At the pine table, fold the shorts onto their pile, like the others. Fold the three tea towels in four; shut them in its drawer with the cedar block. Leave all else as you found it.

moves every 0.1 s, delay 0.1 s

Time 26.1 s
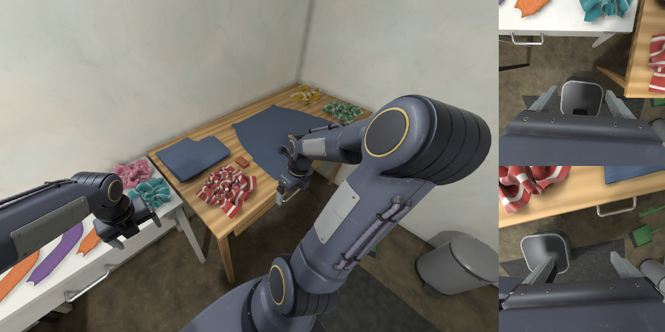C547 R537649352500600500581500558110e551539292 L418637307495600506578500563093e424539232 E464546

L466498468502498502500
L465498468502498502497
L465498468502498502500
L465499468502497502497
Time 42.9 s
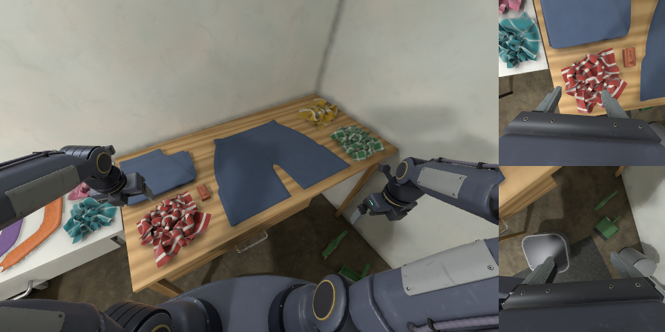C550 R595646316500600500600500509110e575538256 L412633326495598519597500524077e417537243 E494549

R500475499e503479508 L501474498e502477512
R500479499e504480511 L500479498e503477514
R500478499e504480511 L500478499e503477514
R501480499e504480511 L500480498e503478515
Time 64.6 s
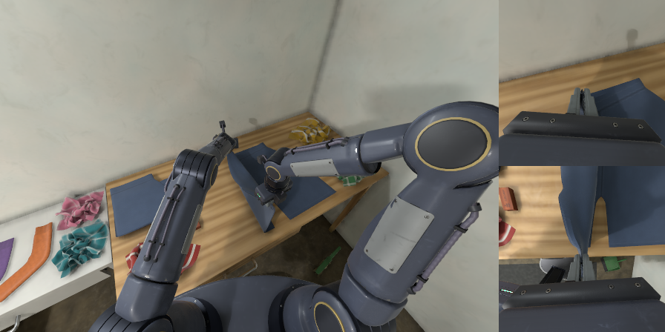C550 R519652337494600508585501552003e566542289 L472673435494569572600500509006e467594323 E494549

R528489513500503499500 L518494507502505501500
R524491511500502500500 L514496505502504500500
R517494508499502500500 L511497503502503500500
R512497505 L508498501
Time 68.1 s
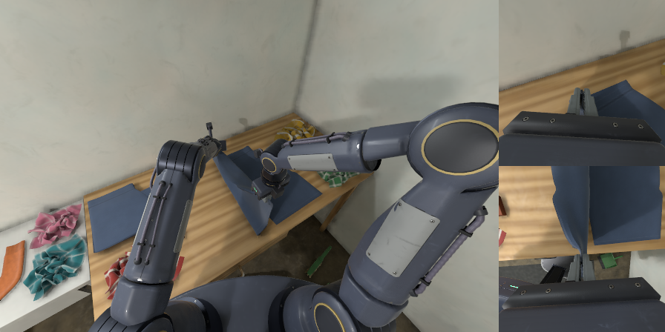C550 R512648336495600507584500554003e563541289 L455671428494567574600500508006e461583320 E494549

R481500488500498500500 L474500485500498500500 B509486490
R481501489500498500500 L474501485500498501500 B510486489
R480500489500498500500e487504513 L473500484500498501500 B510485489
R480500488500498500500 L474499483500498500500 B509484489
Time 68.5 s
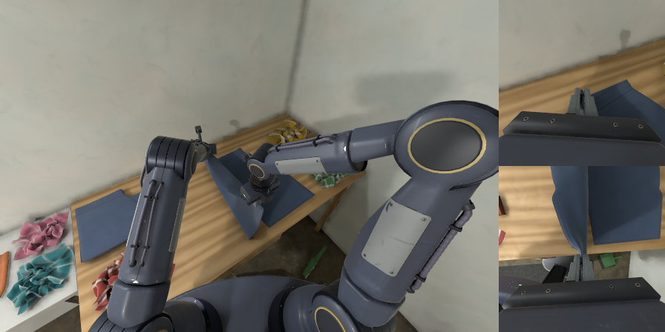C550 R503648332495600507583500556003e559542290 L445671422492567574599500511006e458579319 E494549

R481500488500498501500 L473499482500497500500 B509484489
R480500487500498501500 L473500482 B510485489
R480500487500498500500 L473501483500498500500 B510485489
R480500488500498500500 L473501484500498500500 B509485489
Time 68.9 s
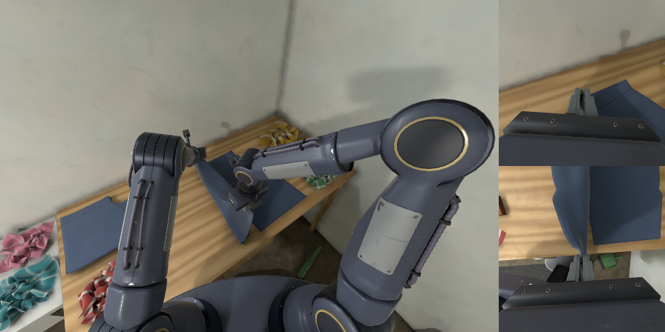C550 R494648327495600507581500559003e555542292 L432671415489567573599500514006e452575317 E494549

R481499487500498500500 L475499483501498500500 B509485490
R482500487500498500500 L476499482501498501500 B509486490
R482500488500498500500 L476500483500498501500 B509486490
R483500489 L477500484500498500500 B509486490
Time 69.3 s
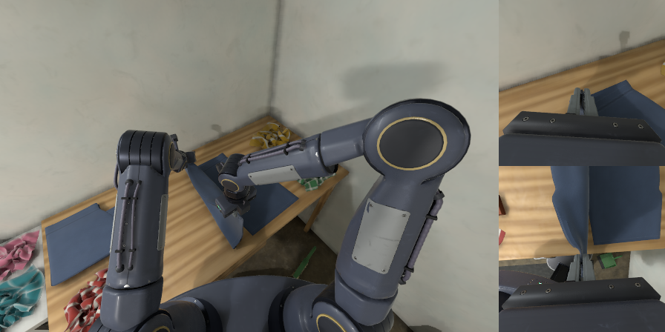C550 R486648323495600507579500561003e549542293 L422671409487567573599500517006e447572316 E494549

R484500488500498500500 L479500484500498500500 B508487491
R484500488 L480500484500498500500e484501500 B508487491
R485500489500498501500 L481500485500498500500 B507488491
R487500490 L482499487 B507489492
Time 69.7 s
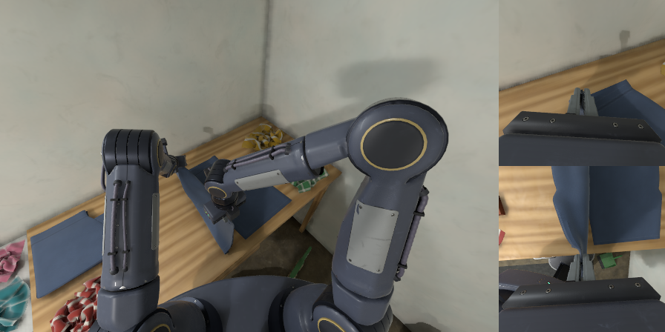C550 R479648318494600507577500563003e544543294 L413671403485567573598500520006e443570314 E494549

R488500491500499500500 L483500487500499501500 B506490493
R489500491500499500500 L485500488500499501500 B506491494
R491500492500499500500 L487500489500498500500 B505492494
R492499492500499500500 L490499490 B505493495
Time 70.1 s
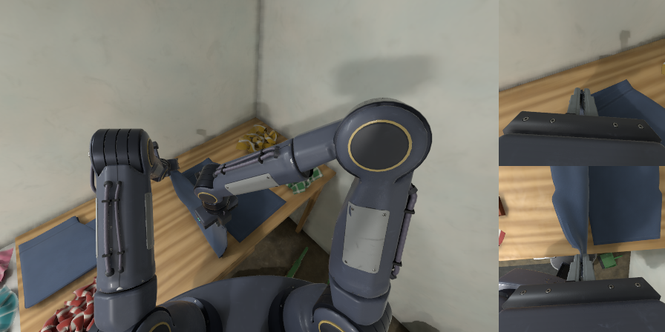C550 R475648316494600507577500564003e541543294 L406672399484567573598501521006e439569313 E494549

R493500493500499500500 L491500491 B504493495
R494500494 L492500492 B504494496
R496500495 L495500494 B503496497
R498500496 L497499495500499500500 B502497498
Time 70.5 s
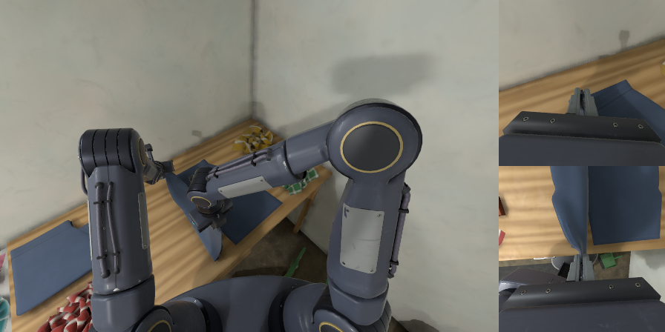C550 R471648313494600507576500565003e538543294 L402671396483567572597500522006e436568312 E494549

R499500497 L498500497
R500500498500499500500 L500499498
hold
R501500499500500500500
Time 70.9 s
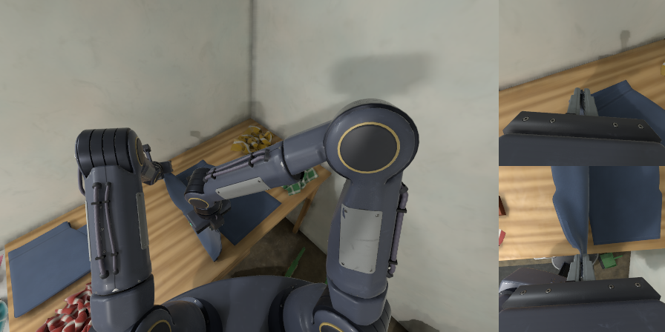C550 R471648313494600506575500566003e538543294 L401671396483567572597500523006e436567312 E494549

hold
hold
R502500499
hold
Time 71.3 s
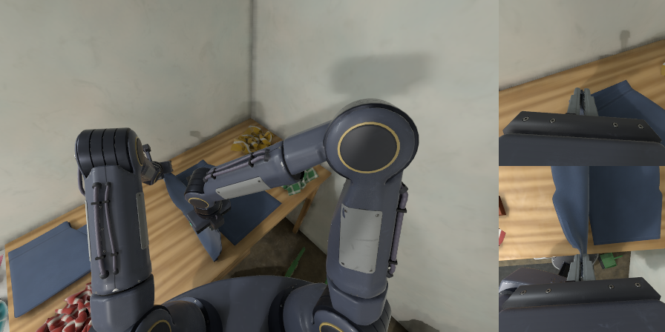C550 R471648313494600506575500566003e538543294 L401671396483567572597500523006e436567312 E494549

hold
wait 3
R504501501 L502500500500499500500
R507502504 L504500501
R512504509499501501500 L507502503499498501500
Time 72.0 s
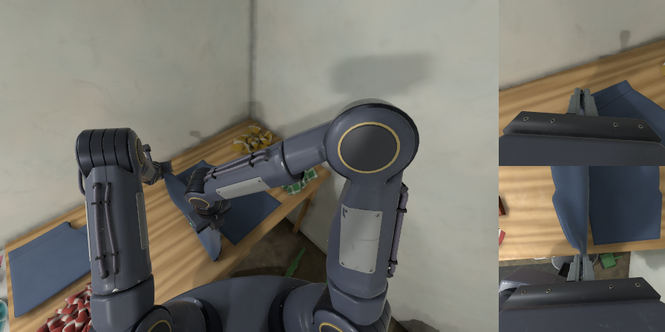C550 R471648313494600506575500566003e539543295 L401672396482567572597500524006e436568312 E494549

R516506513498502502500 L509503505499497501500
R521509517498502503500 L512504508498496501500
R524511519498502503500 L513505509498495500500
R524512520498502503500 L513505510498494500500
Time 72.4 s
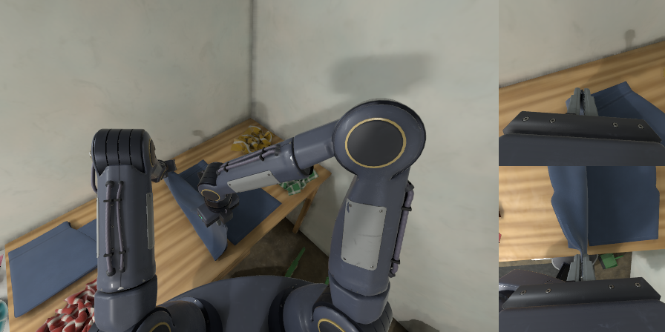C550 R478651320491600504577504564003e545545297 L405673399479569569596501528006e443570315 E494549

R524512519498502503500 L513506509498494501500
R524513520498502502500 L513506509498494501500
R524514520498502503500 L514506509498495501500
R523515519498502503500 L512507509498495501500
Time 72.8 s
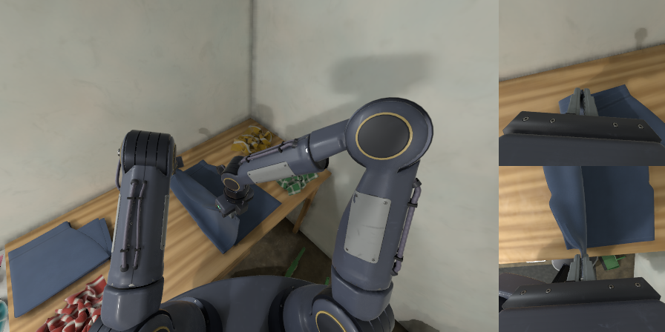C550 R487656328488599501578509562003e551547302 L409675403473571565593503536006e452575318 E494549

R523516519498502503500 L512508509498495501500
R522516518498502502500 L512507509498494501500
R522516518498502503500 L513507509497494501500
R522516517498502503500 L513508509497495501500
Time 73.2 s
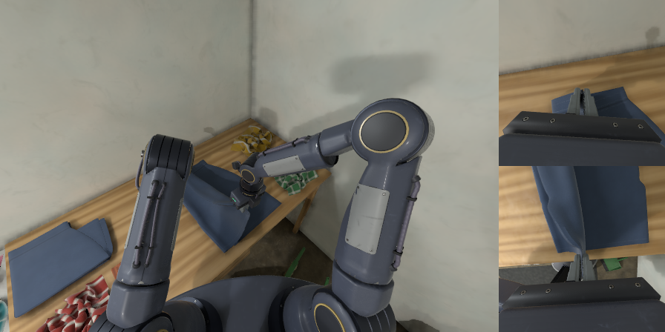C550 R496663336484599498579514560003e557552307 L414679407467573560590505543006e460581320 E494549

R522517517498502503500 L512508508498495501500
R520517516499502502500 L511508508498495501500
R520517515499502502500 L511508507498495501500
R518517514499502502500 L510508507498495501500
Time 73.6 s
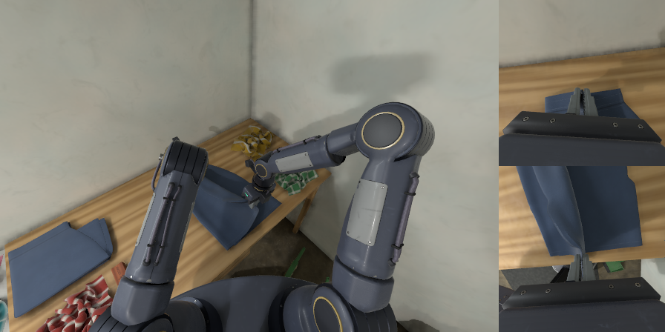C550 R504670343480598496580518557003e563557312 L418682411462574555587508550006e465588322 E494549

R517517513499502503500 L510508506498495501500
R517518513499502503500 L510508507498495500500
R517518513498502502500 L509508507498495501500
R516518512498502502500 L508509506498495501500
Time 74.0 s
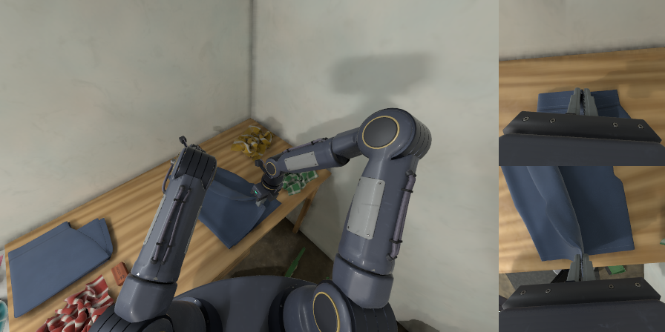C550 R511677349476597495581523555003e568564316 L422686414458576550583510555006e467595323 E494549

R516519512499502502500 L509509506497495501500
R516520512499502503500 L509509506498495501500
R515520511499502502500 L509509506498495501500
R515521511499502502500 L509510506498495501500
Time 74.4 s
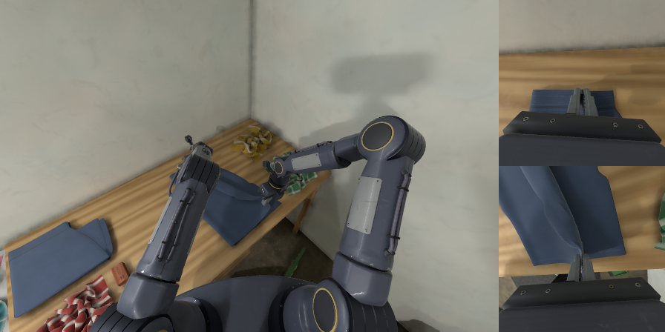C550 R517685355473596493581527552003e573572320 L425690417453577544578513561006e468604325 E494549

R515521511499502502500 L509510506498496501500
R514520510499502502500 L508509505498496501500
R512517508499501502500 L506507503498497500500
R509512505499501501500 L505505501499497500500
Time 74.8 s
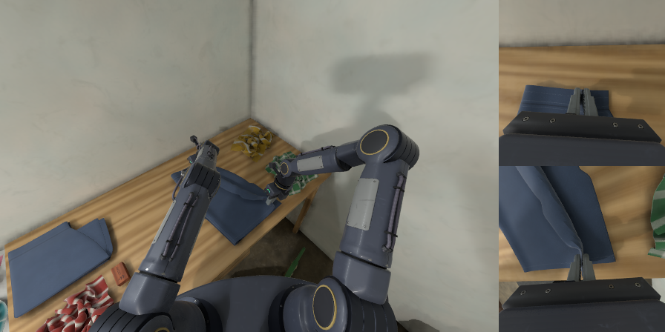C550 R522693359470595493582530549003e577580323 L428694421450578538574516565006e465614326 E494549

R506507503 L503503499
hold
L501499497
hold
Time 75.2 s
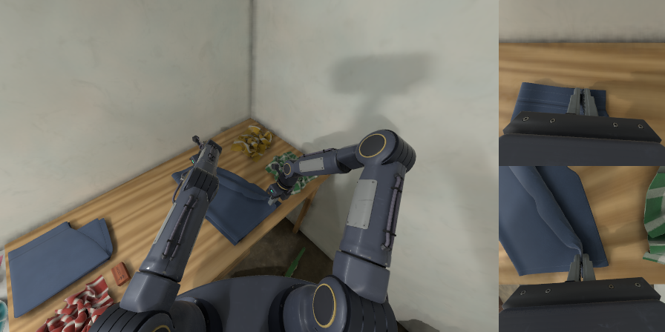C550 R524696361469595492582530549004e578582324 L429695421449578536573516567006e465616327 E494549

hold
R501500499500500501500
hold
hold
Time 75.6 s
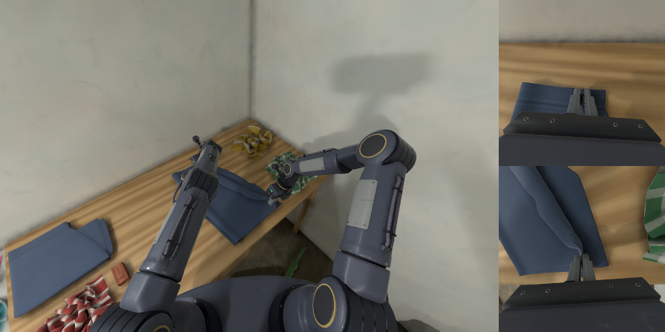C550 R524696361469595492581531549004e578582324 L429695421449578537573516567006e465616327 E494549

R501500499500500499509 L501499497500500500497
R502500499501500499515 L501499498500501500506
R502500500502500498509 L501500498501502499500
R502501500502500497519 L501500499502504498518
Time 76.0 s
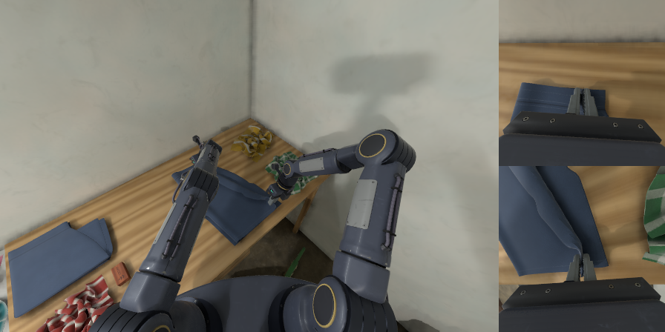C550 R524696361470595493582530549012e578582324 L429695421450578537573516566006e465616327 E494549

R501500500503499495500 L502499499502505497500
R502500500503499495518 L502499499502505497518
R502500499503500495500 L502499499502505497500
R502501499503500495528 L503500499502505497510
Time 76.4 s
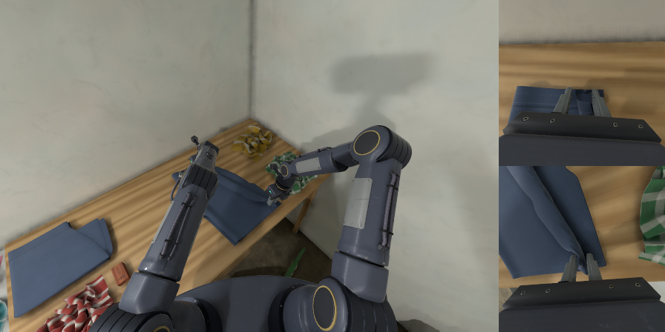C550 R524696361477597497583522551032e572578324 L430695422456579543579511561037e465611327 E494549

R502501500503499495500 L503500499502505497500
R502500500502499496503 L502499498502504497500
R502500500502500497500 L502499498501503498500
L502499498501502499500
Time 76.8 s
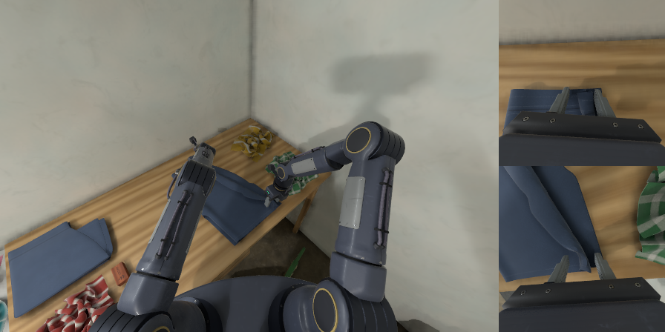C550 R525696361483598500584515552049e568576324 L430695422462580547583506556047e464607326 E494549

R501500499501500499500
L501500498500500500503
hold
hold
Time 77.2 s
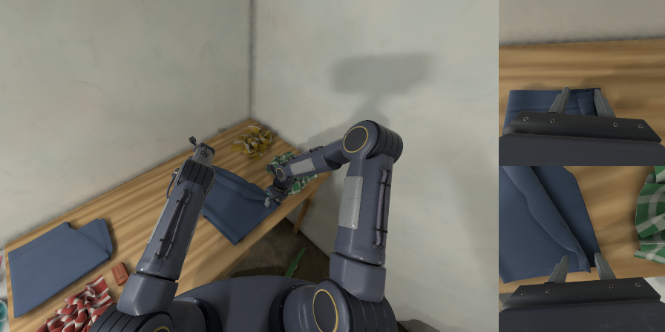C550 R525696361484599500584514552049e567575324 L430695422463580547583506556047e463607326 E494549

hold
hold
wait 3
R500501498 L501499497501501500500
R500501497501499498500 L501500497501502499500
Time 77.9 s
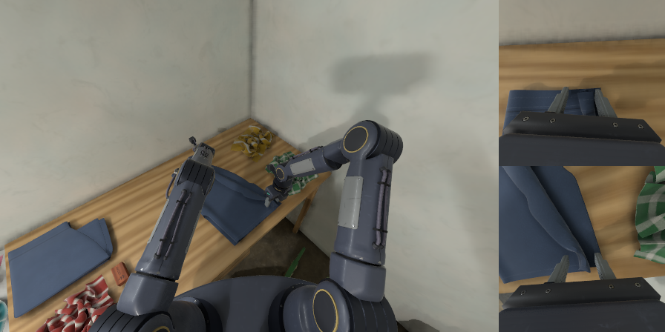C550 R525696361484599500584514552049e567575324 L430696422463580547583506556050e463607326 E494549

R499502496503498496500 L502500496502504498500
R498502497504498495500e479499504 L502501496503505497500
R498502497505498493500 L504500496504507496500
R500502498505498492500 L505501496505508495500
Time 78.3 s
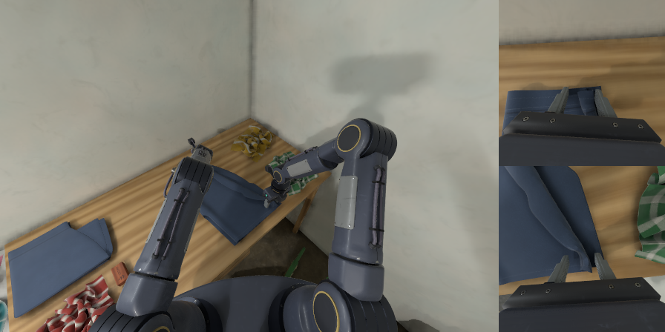C550 R524697361489599504584507554049e559573325 L431696422468579552586501551050e462603326 E494549

R500502499506497492500 L505500496505508495500
R502502499506497492500 L505500497504508495500
R504501501504498494500 L507499499504508496500
R506501503503499495500 L508498501504508497500
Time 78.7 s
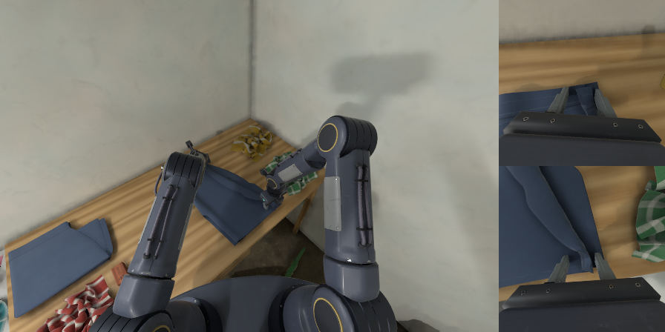C550 R524698361500599511581493558049e547570324 L432696421480578560591492540050e455598326 E494549

R510501505 L510499503504507498500
R511501506 L511497505503505499500
R513500508 L511499505502504500500
R512500508 L513498506501504500500
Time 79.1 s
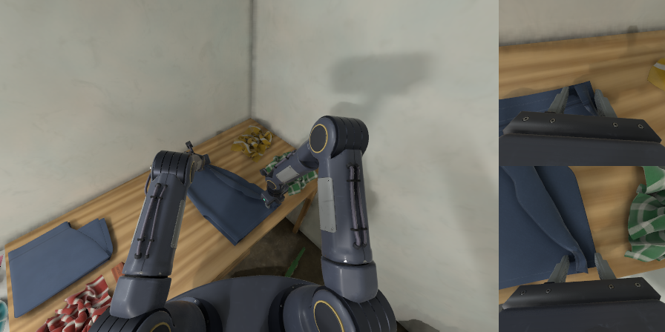C550 R528698363503599513581490558049e549570324 L436696423488575565594488532050e452597326 E494549

R511500507 L511499506501504500500
R511501507 L511498506502503500500
R512500508 L512498506502503500500
R513500509 L513497507501503500500
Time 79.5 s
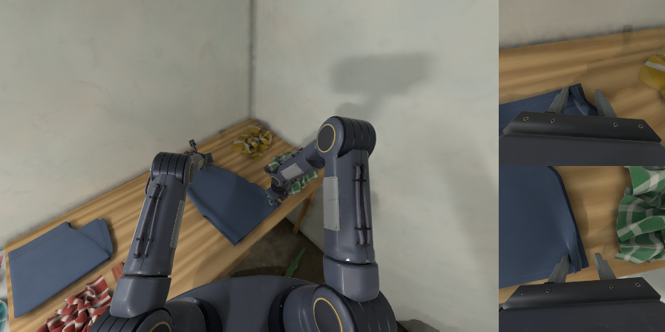C550 R532698367503599513581490558049e553572325 L440695426491574567595487527050e452599327 E494549

R514500509 L512496508
R514500509 L512496508
R514499509 L513495508
R513496509 L513492507
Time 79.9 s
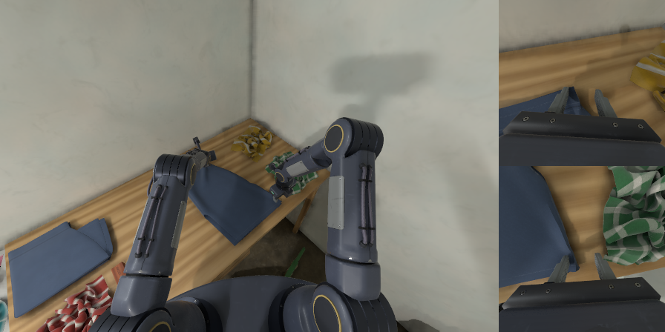C550 R537698371503599513581490558049e558573325 L444694430492574567596487525050e453602327 E494549

R509487506 L512485504501500500500
R505477504 L511479500
R501473503 L508477497
R499475502 L506481495
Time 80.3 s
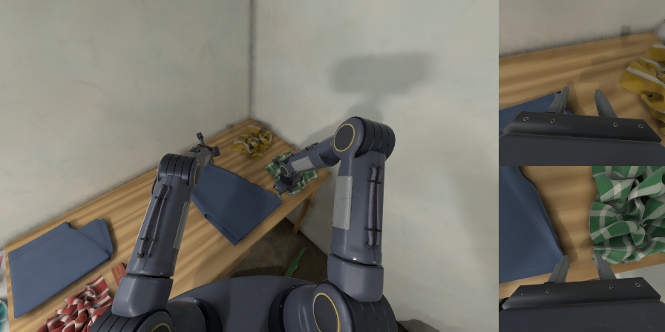C550 R540691373503599513581490558049e561569322 L448687432492573568596487525050e456597326 E494549

R499482501 L504487496
R500488500 L503492496
R500495500
L502499498
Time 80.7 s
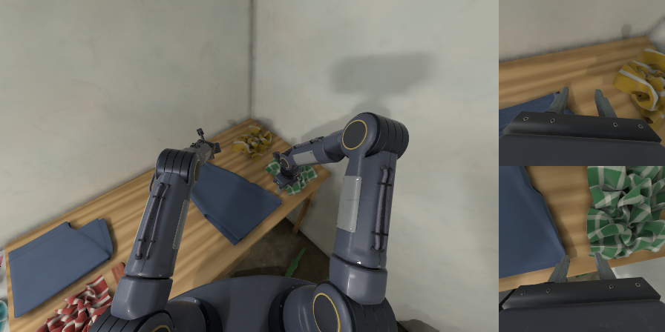C550 R539684374503599513581490558049e562566320 L450683431492573568596487525050e456594325 E494549

R501500499
hold
R501500499
R500500500500498500500 L501499495499501501500
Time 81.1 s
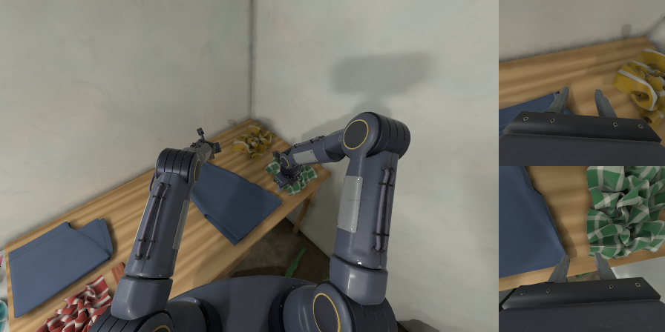C550 R539684374503599513581490558049e562566320 L450683431492573568596487525050e456594325 E494549

R497500501500496500503 L500499490498503501503
R494499503499492500500 L500498482496505501500
R490498505498489500505 L498499475494507502505
R487498507498485501500 L499498469493509502500
